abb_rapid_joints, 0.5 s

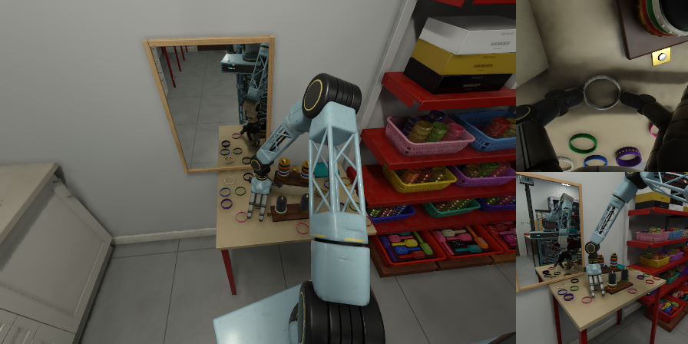R joints 27 58 25 102 -44 30 -118, 702 -91 9, -1 1 -100, -82 57 2, 52, tips 0 -39 160, 30 125 157, 0 36 162, -30 122 160. Torso joints 541. Base. Camera 17 175 955, 66 -24 -71, -34 -94 0
MoveAbsJ [27.2,58.3,25.0,102.4,-44.3,30.5,-118.3], vmax, fine, tool0;
g_MoveTo 51.6;
Set_thumb [0.0,-38.5,160.3];
Set_index [30.3,124.9,156.8];
Set_middle [0.0,36.3,162.0];
Set_ring [-30.3,121.6,159.8];
Set_torso [541.2];
Set_base [0.0,0.0,0.0];

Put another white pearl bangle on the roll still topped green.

MoveAbsJ [27.4,58.3,25.2,102.2,-44.1,30.8,-118.7], vmax, fine, tool0;
g_MoveTo 34.7;
Set_thumb [0.0,-35.6,161.1];
Set_index [30.3,118.9,162.0];
Set_middle [0.0,30.6,161.5];
Set_ring [-30.3,121.0,159.3];
Set_base [0.1,0.0,0.0];
